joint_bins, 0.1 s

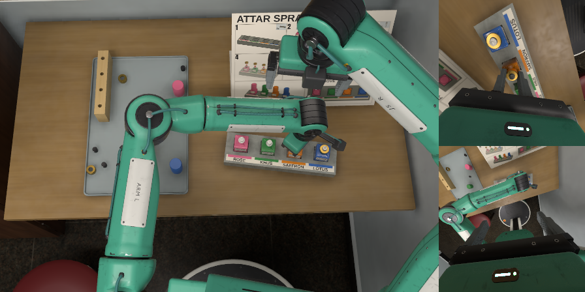R joints 143 15 -98 69 -42 112 -120, 490 -47 562, 0 1 -100, 0 -100 -1, 110. L joints 98 4 -101 87 98 -80 -44, 545 -102 83, 0 0 -100, -81 58 0, 25. Torso joints 523. Base. Camera 101 60 1344, 32 3 -95, 11 -99 0

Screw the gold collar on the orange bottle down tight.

128 128 128 128 128 128 128 255 128 128 128 128 128 128 83 32 128 128 128 128
